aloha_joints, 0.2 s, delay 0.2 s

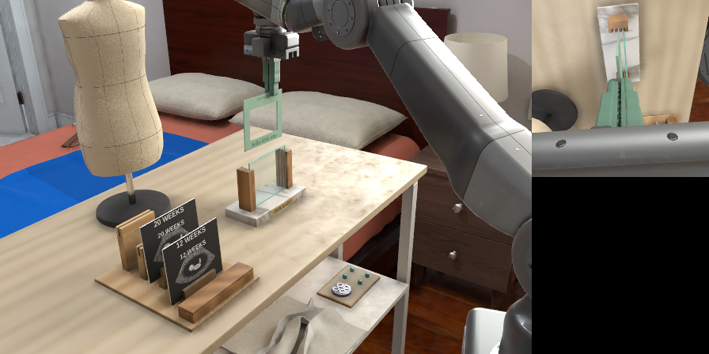R joints 38 66 13 2 102 -110, 603 -499 1046, 1 5 -100, -95 31 0, 1. Torso joints 454. Camera 202 594 1374, 33 -85 -42, -94 -34 -4
[0.666, 1.155, 0.222, 0.043, 1.783, -1.918, 0.01, 0.454]

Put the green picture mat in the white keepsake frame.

[0.666, 1.153, 0.257, 0.039, 1.748, -1.920, 0.00, 0.454]
